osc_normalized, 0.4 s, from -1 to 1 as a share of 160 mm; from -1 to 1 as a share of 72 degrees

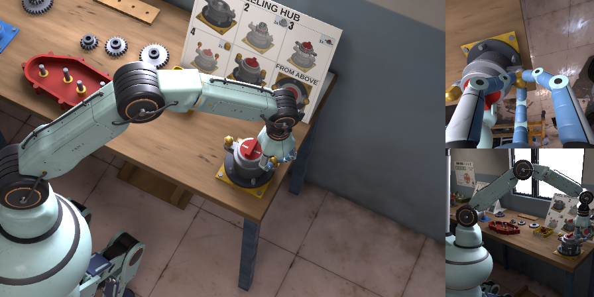R 399 -432 111, -1 0 -100, -62 -78 0, 16, tips 0 -15 145, 16 4 144, -12 11 145. Base. Camera -426 -791 1834, 40 25 -88, 54 -84 1

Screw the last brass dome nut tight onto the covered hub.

[0.002, -0.001, 0.000, 0.001, 0.002, -0.217, 0.98, 0.000, -0.006, 0.003, -0.014, 0.019, -0.003, -0.005, -0.022, -0.011, 0.000, 0.000, 0.000]
